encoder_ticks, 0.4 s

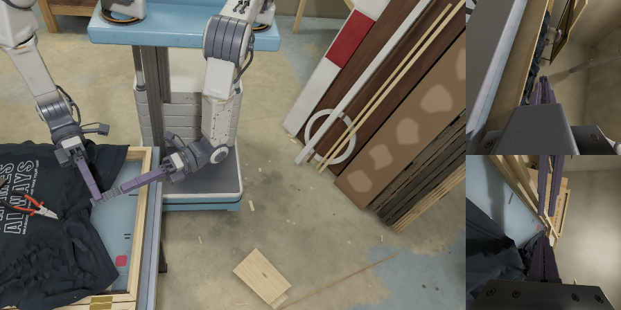R joints 24 66 118 127 72 -93, 780 -204 70, 81 47 -34, 30 17 94, 0. L joints -18 81 97 138 89 -69, 756 -143 67, 50 -87 0, 30 17 94, 8. Torso joints 809. Camera 1173 7 702, -63 13 -77, 9 99 10
2319,2795,3392,3493,2870,989,0,1839,2974,3154,3623,3059,1264,8,809

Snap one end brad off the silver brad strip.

2319,2795,3392,3493,2870,989,0,1834,2976,3143,3628,3051,1271,9,809
